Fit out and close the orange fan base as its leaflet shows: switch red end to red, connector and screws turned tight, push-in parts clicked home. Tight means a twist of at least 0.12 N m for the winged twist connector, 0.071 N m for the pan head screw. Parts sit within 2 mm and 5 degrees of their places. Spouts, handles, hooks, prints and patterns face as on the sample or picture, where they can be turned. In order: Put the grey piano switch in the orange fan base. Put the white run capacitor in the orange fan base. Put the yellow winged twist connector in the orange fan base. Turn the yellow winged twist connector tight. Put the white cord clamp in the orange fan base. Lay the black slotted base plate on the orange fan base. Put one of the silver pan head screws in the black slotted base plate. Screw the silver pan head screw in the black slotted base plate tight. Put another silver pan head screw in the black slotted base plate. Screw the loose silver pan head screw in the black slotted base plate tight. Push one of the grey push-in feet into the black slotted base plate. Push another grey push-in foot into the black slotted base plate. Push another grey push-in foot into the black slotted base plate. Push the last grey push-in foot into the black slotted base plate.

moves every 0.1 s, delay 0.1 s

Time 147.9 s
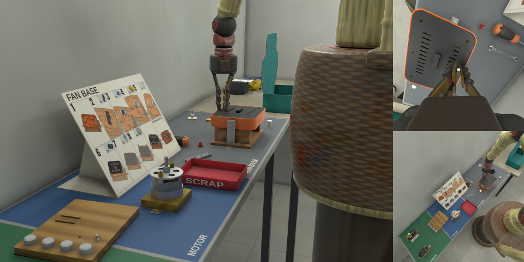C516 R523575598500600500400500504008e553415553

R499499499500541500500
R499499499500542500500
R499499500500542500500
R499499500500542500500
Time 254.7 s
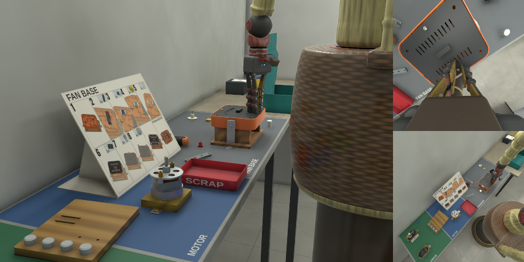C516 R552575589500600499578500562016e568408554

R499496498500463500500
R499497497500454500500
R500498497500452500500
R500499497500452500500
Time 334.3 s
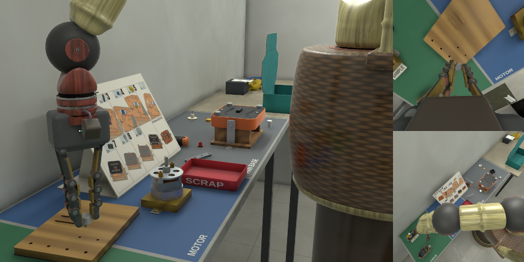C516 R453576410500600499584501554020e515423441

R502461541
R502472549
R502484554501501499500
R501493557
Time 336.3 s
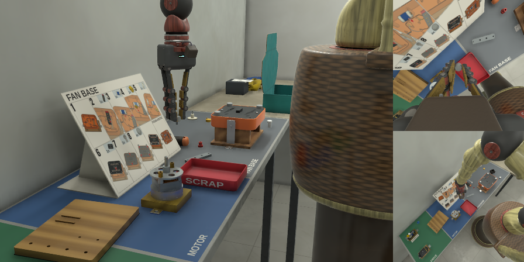C516 R492561513500600499585501553020e536396502

R542499542
R542499542
R541499542
R541499542502501499500
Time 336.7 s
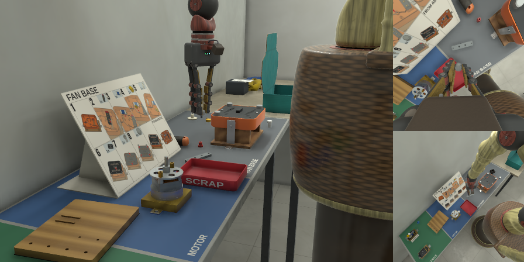C516 R509561531500600498584501553020e545394514

R541498542
R542498542501500499500
R542499542
R542499542
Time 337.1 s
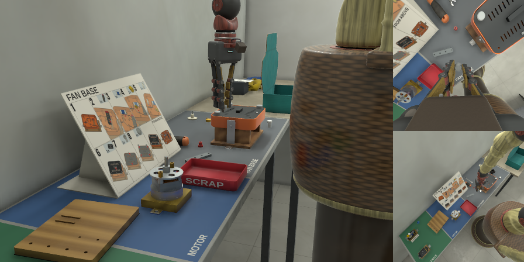C516 R525561548500600499585501553020e555394525

R541499542
R540499541
R534504534
R523513523
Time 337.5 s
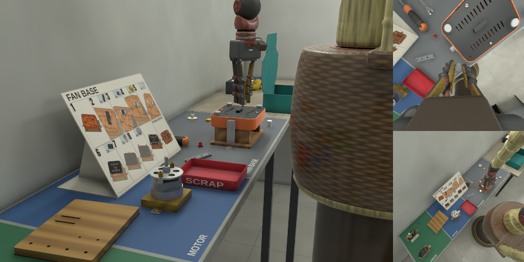C516 R542561566499600499585501553020e565395536

R511518511
R504516503
R500509500
R500503499
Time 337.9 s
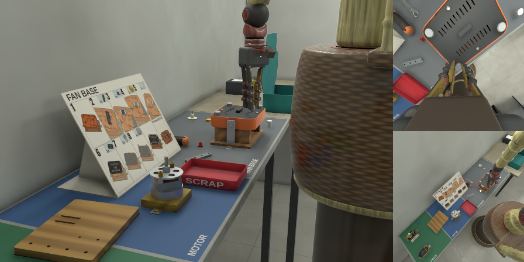C516 R546568571500600499585500553020e564400541

hold
hold
hold
hold
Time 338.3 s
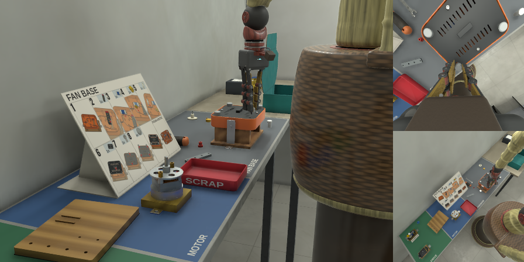C516 R546569571500600499585500553020e564401541

hold
R499499497
hold
hold
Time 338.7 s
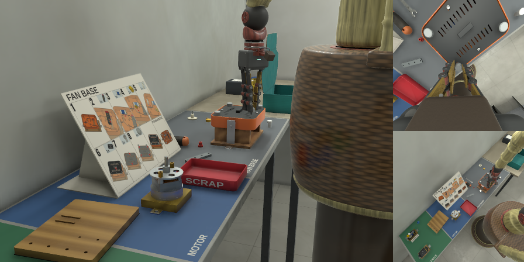C516 R546569571500600499585500553020e564401541

R500498499
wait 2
R499501499
R497504499
R497508499
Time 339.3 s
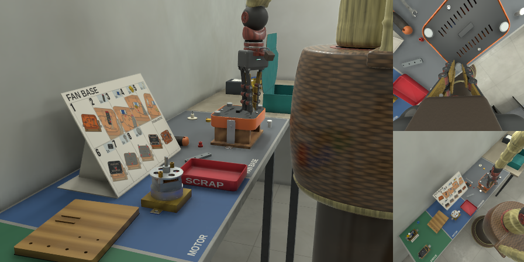C516 R545570571500600499585500553020e563402541

R499509500
R501508499
R501508499
R501509499
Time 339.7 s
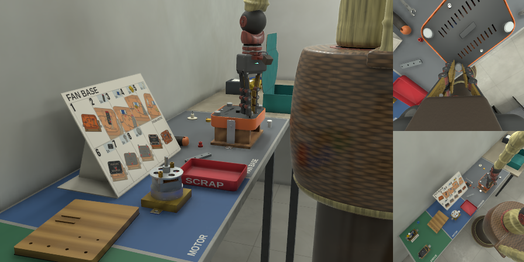C516 R545573571500600499585500553020e562405543

hold
hold
R500502499
R500505499
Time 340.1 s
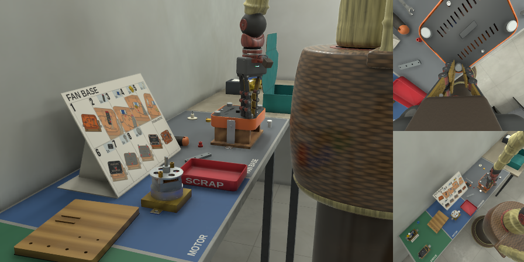C516 R545574571501600499585500553020e562405543

R500509499
R500514499
R500516499
R501516499
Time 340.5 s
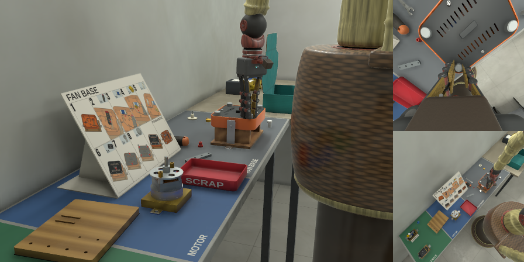C516 R545575571500600498585501553020e561407545

R501517499
hold
hold
R501512499
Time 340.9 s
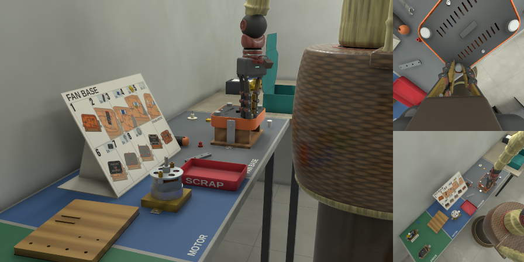C516 R545575571500600498585501553020e561407545

R501507499
R501502499
R501498499
R501497499
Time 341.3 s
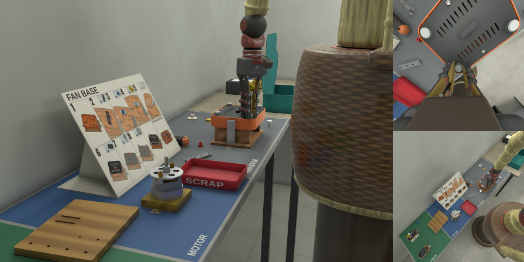C516 R545575571500600498585501553020e562406544

hold
hold
R500498499502500500511
hold
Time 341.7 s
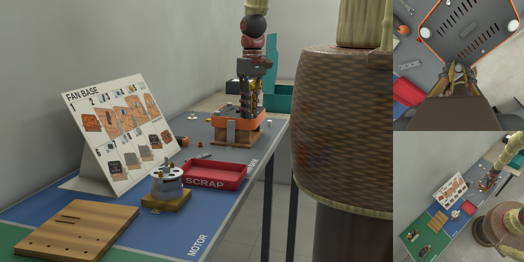C516 R545575571500600498585501553020e562406544

R500499499
hold
hold
hold
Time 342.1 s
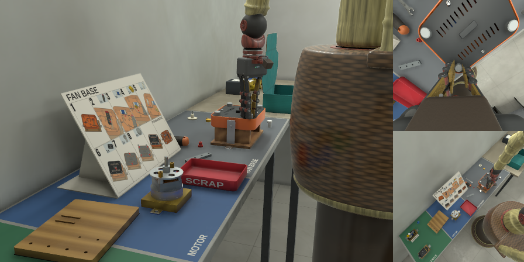C516 R545575571500600499585500553024e562406544

hold
hold
R501499499500500500509
hold
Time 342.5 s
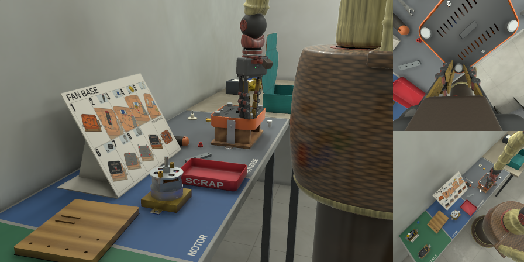C516 R544575571500600500585500553031e562406544

hold
R501500499
R501498499
R501494499
